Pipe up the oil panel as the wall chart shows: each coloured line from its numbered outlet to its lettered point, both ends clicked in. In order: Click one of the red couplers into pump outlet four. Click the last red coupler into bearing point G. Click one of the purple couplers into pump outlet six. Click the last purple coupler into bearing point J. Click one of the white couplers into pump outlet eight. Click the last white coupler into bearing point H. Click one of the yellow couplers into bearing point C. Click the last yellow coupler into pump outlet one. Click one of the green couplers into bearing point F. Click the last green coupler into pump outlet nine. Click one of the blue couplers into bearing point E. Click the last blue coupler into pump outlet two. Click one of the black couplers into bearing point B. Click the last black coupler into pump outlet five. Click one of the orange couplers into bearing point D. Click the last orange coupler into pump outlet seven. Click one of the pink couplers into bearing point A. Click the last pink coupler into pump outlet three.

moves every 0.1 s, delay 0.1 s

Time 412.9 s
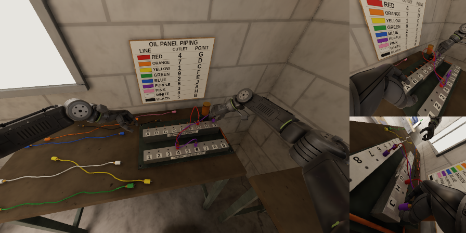C543 R554622379498596528400497504013t513521604i513557605m506536562r492535556l482532550e594574296 L456601344561576477477489403017t513481604i513440606m505463563r492467556l482467550e379564270 E500542

R498490501
hold
hold
hold
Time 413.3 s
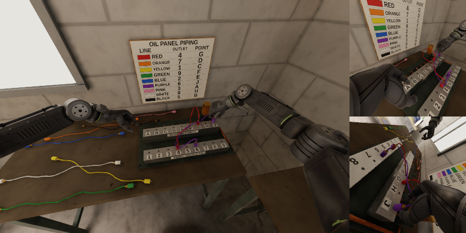C543 R554619380501596527400500504013t513521604i513557605m506536562r492534556l482532550e594571297 L456600344561576477477489403017t513481604i513440606m505463563r492467556l482467550e380564270 E500542

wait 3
R500500499t500504500i500496500
hold
Rt500504500i500496500
Rt500504500i500496500
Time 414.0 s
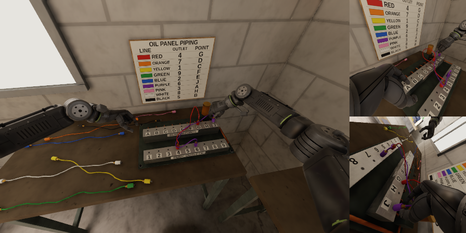C543 R553619380501596527400500504008t513525604i513554605m506536562r492534556l482532550e594571297 L456600344561576477477489403017t513481604i513440606m505463563r492467556l482467550e379564270 E500542

Ri500496500
Rt500503500i500496500
Rt500504500i501495500
Ri501495500
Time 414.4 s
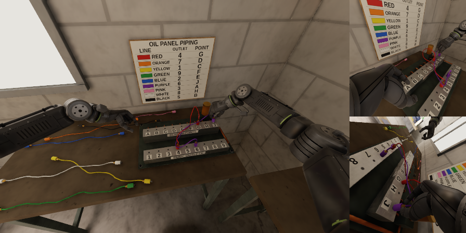C543 R553619380501596527400500504001t513529604i513549605m506536562r492534556l482532550e594571297 L456600344561576477477489403017t513481604i513440606m505463563r492467556l482467550e379564270 E500542

Rt500504500i501495500
Rt500502499i500497499
R501500499t501509497i501491496m500500498r500500498l500501499
Rt502517494i503483493m500500497l501500498
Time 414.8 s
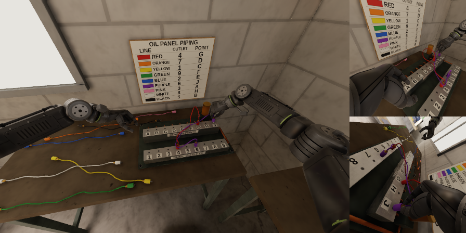C543 R554619380501596527400500504000t513530604i514546605m506536562r492534555l482533550e594571298 L456600344561576477477489403017t513481604i513440606m505463563r492467556l482467550e380564270 E500542

Rt502519493i504482492r500500497l501500498
Rm500500497l501500498
Rm500500497r500500498l500500498
Rt501512496i502487495r500500498l500500498
Rt501508497i502492497m500500497r500500498l500500498
Rr500500498
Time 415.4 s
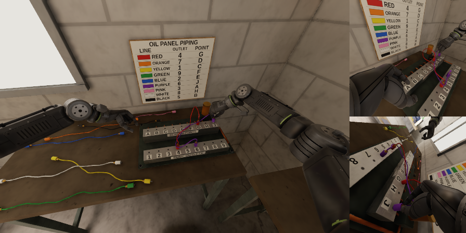C543 R554619380501596527400500504000t513531604i514546605m506536556r492533551l482533546e594571298 L456600344561576477477489403017t513481604i513440606m505463563r492467556l482467550e380564270 E500542

R501501498m500500497r500500498l500501498
R502502498t501508498m500501498r500501498
R503503497t501509497i501490496
R504504497t501511497i501488496m500501499r499501499l500501499
R504505498t502513496i502487495r499501499
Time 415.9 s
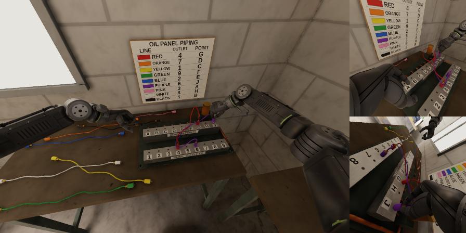C542 R554619380501596528400500504000t512531604i514546605m506537554r492534549l482534544e594571297 L456600344561576477477489403017t513481604i513440606m505463563r492467556l482467550e380564271 E500542

R503505499t502514495i502485494
R503506499t503516494i503483493r500501499
Rt503518493i504481492r500501499
hold
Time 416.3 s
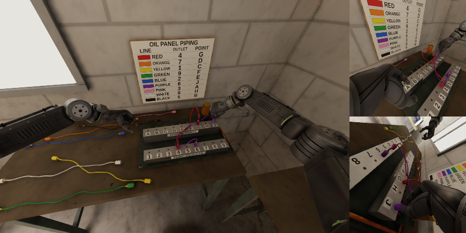C542 R555619380501596528400500504000t512532604i513546606m506538553r491535548l482535543e594572298 L456600344561576477477489403017t513481604i513440606m505463563r492467556l482467550e380564271 E500542

Rr500501499
hold
hold
hold
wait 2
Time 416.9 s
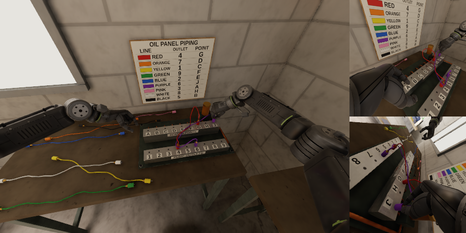C542 R555619380501596528400500504000t511532604i514546606m506538553r492536547l482535543e594572298 L456600344561576477477489403017t513481604i513440606m505463563r492467556l482467550e380564271 E500542

R502507499
R502508499
R502509498
R502510498
R503511498
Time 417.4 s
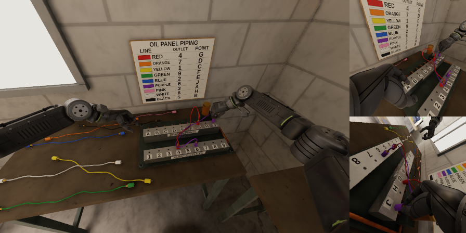C542 R555620380501596528400500504000t511532604i514546606m506538553r492536547l482535543e595572298 L456600344561576477477489403017t513481604i513440606m505463563r492467556l482467550e380564271 E500542

R504512499
R505513499
R505513500
hold
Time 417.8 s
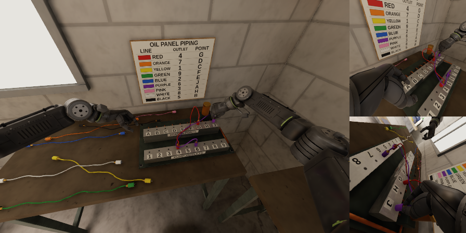C542 R555620380500596528400499504000t510532604i513546606m506538553r492536547l482535543e595572298 L456600345561576477477489403017t513481604i513440606m505463563r492467556l482467550e380564272 E500542

hold
hold
hold
hold
hold
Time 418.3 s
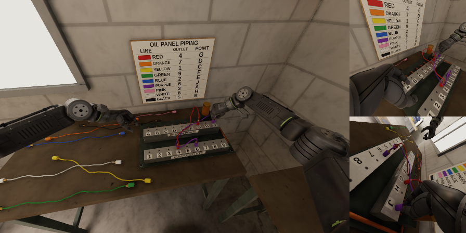C542 R555621380500596528400499504000t510532604i513546606m506538553r492536547l482535543e595573298 L456600345561576477477489403017t513481604i513440606m505463563r492467556l482467550e380564272 E500542

hold
R502505500t504516494i504482492
R501501500t504515494i503483493
R500498500t504514495i503484494
R500497499i503485494
R500497498t502513495
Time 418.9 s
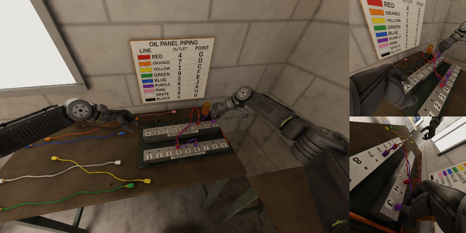C543 R554620379501596527400500504000t512532604i516545606m506538553r492536547l482535543e594572297 L456600344561576477477489403017t513481604i513440606m505463563r492467556l482467550e380564271 E500542

R500498498
Rt501508497i497494497
Rt501507498i497496499m500500501r500500501
Rt503508498i499495498
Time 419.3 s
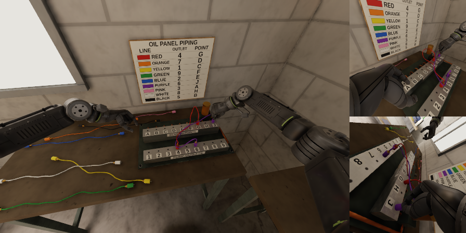C542 R554620378501596527400500504000t509534603i515539604m506538553r492536547l482535543e595572297 L456600344560576477477489403017t513481604i513440606m505463563r492467556l482467550e379564271 E500542

Rt504510497i500494497
Rt505512496i501493497m500500499
Ri501494497r500500499
hold
R499499500
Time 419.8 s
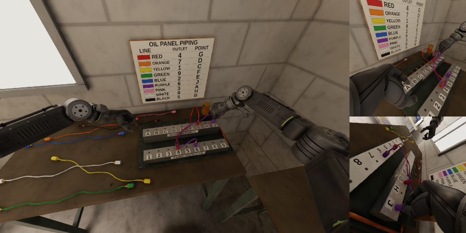C542 R554620379501596527400500504000t509534604i516537603m506538553r492536547l482535543e595572297 L456600344561576477477489403017t513481604i513440606m505463563r492467556l482467550e379564271 E500542

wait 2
Rt505509497i500497499m500500501 L489507496499497497500
R499497499t505500499i499507501m500499504r500499503l501499503 L477516492499494495500
R499490497500502500500t504489500i497518502m499501506r500497505l500499503 L462527487498493493500
R500480493498504501500t504486501i497522502m499499508r500499504l500499505 L453534484498493492500
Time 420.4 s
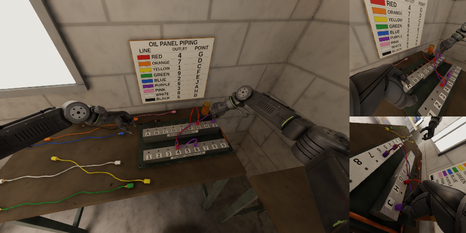C542 R554620378501596527400500504000t509532604i515539603m506537555r492535549l482534545e595572296 L452603343564574478480488403017t513481604i513440606m505463563r492467556l482467550e377565265 E500542

R505470486495509503500i497520502l500499504 L447538478499492494500
R511465480492515505500i499509500m500500502r500500502l500499503 L445538473501489496500
R520468474490521508500i500502500m500500501e532485475 L447536467504487499500
R526475470488526510500r500500502l500500501 L451534464506484502500
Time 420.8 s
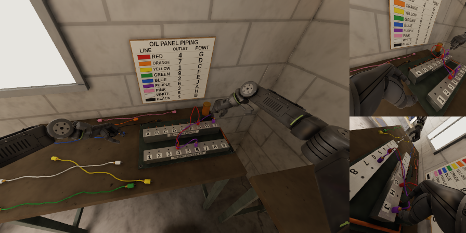C543 R557610374501598521401498516016t513520605i512560605m505537562r492534553l482533549e603567291 L435616336571569485489489401017t513481604i513440606m505463563r492467556l482467550e373564250 E500542

R531483469488528513500r500500502 L459532467507484504500
R533490468488529515500 L470530472506485504500
R536492468487530515500 L482527480505487503500
R539491467486529515500 L492523486504489502500
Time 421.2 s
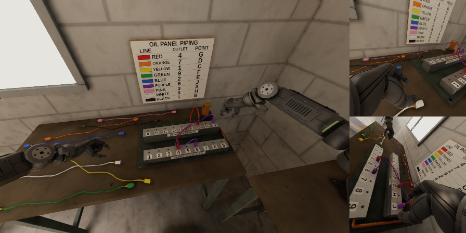C542 R565605365493599511411489544016t513519605i513560605m505536562r492534555l482533550e612566282 L423625327570571501506496400017t513481604i513440606m505463563r492467556l482467550e371560241 E500542

R543488466483528514500 L500518492503492501500
R545485465482527514500 L503514496502494500500
R546483465479525514500 L504509497501497500500
R546482467477524514500 L502505498
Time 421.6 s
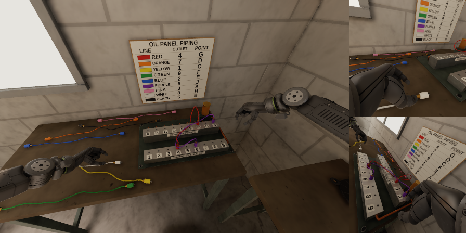C542 R580601352476597496436487575016t513519605i513560605m505536562r492534555l482533550e623562264 L421632325569572512517500401017t513481604i513440606m505463563r492467556l482467550e370560240 E500542

R543486470478523514500
R538493473480522515500
R530505479484521515500
R521513485488519514500
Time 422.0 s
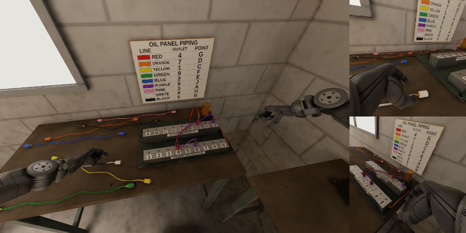C542 R593597342457588482460499591016t513519605i513560605m505536562r492534555l482533550e627560254 L422633324568572512518500402017t513481604i513440606m505463563r492467556l482467550e370560240 E500542

R512512492492513509500
R505507496496507505500
hold
R500501499500501500500
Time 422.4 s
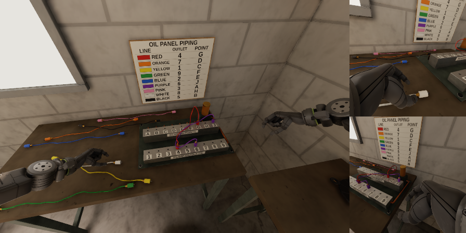C542 R597600340445581481473504596016t513519605i513560605m505536562r492534555l482533550e627560252 L422633325568572512518500402017t513481604i513440606m505463563r492467556l482467550e370561240 E500542

hold
hold
hold
L508507502500507500500i500503499
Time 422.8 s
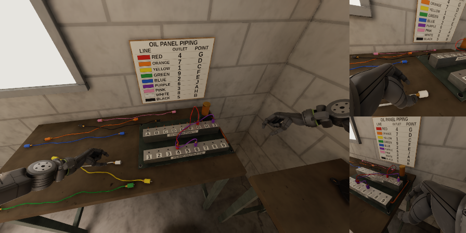C542 R597600340445582482474504596016t513519605i513560605m505536562r492534555l482533550e627560251 L422633324568572512517500402017t513481604i513440606m505463563r492467556l482467550e370560240 E500542

L516514504500513500500t500495499i501507498m500500499r500500499l500500499
L521520504500513500500t500499500i500503500r500499500l501500500
L519521503500508500500t500499500i500501500
L514519500t500495499i500504499m500500499r500500499l500500499
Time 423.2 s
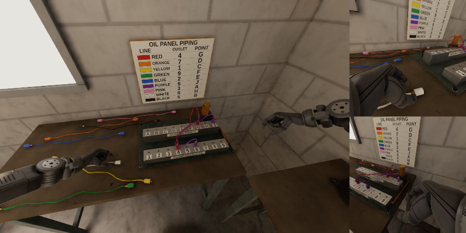C542 R597600340445582482474504596016t513519605i513560605m505536562r492534555l482533550e627560251 L427639326569572503505500400013t513479604i513444605m505463562r492466556l483467550e371566246 E500542

L509516499t500501500i500499500m500500501r500501500l499500500
L504510498t500497500i500503500m499500500r500500499
L502505499t500501501i500498501m500500501r500500501l500500501
Lt499498500i500501500
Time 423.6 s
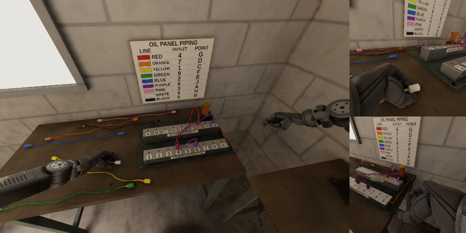C542 R597600340445582482474504596016t513519605i513560605m505536562r492534555l482533550e627560252 L429642326569572503504500400010t514477604i513445605m505464562r492466555l482467550e372569248 E500542

Lt499493498i500507498m500500498r500500498l501500499
Lt500489497i501511497l501500498
Lm500500497
Lm500500497r500500498l501500498
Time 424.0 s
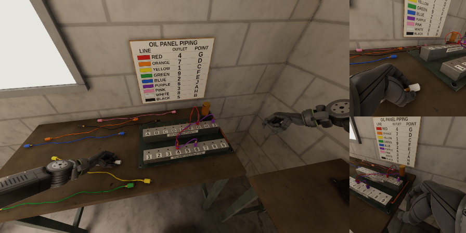C542 R597601340445582482474504596016t513519605i513560605m505536562r492534555l482533550e627560252 L429642326569572503504500400004t514473603i514448604m505464560r492466553l483467548e372569248 E500542

Lt499493498r500500498l500500498
Lm500500497r500500498
Lr500500498l500500498
hold
Lt499493498i501508498m500500498r500500498l500499498
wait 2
L495488491500502500500m500499498r500499498l500499499
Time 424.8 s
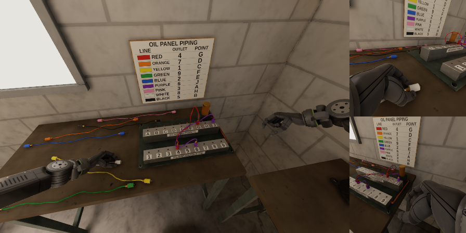C542 R597600340445582482474504596016t513519605i513560605m505536562r492534555l482533550e627560252 L429642326569572503504500400004t514472603i514448604m505463555r492467549l482466544e372569248 E500542

L490474484500505501500t499494499
L492463476502511503500t500496499i500505498l500499499
L499461471504516506500t501494499i501506499r499499499
L510467470505520507500t501493498i501506498
